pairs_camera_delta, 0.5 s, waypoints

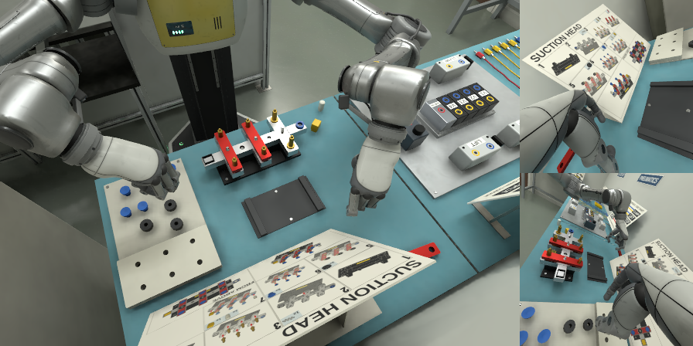R -196 25 555, 0 51 86, 100 8 -5, 18, tips 15 27 134, 17 75 135, 7 47 80, -11 44 71. L 194 49 618, -1 50 87, 25 -84 48, 29, tips 15 -20 122, 17 -82 124, 7 -47 80, -11 -43 71. Base. Camera 642, 0 -51 -86

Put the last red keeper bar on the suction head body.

R: position x=+0 y=+0 z=+0 grip=+1 thumb thumb_x=+0 thumb_y=+0 thumb_z=+0 index index_x=+0 index_y=+0 index_z=+0 middle middle_x=+0 middle_y=+0 middle_z=+0 ring ring_x=+0 ring_y=-1 ring_z=-1 | L: position x=+138 y=+117 z=-15 rotation rx=-0.8 ry=-16.3 rz=-28.9 thumb thumb_x=+0 thumb_y=+0 thumb_z=+0 middle middle_x=+0 middle_y=+0 middle_z=+0 ring ring_x=+0 ring_y=-1 ring_z=+0
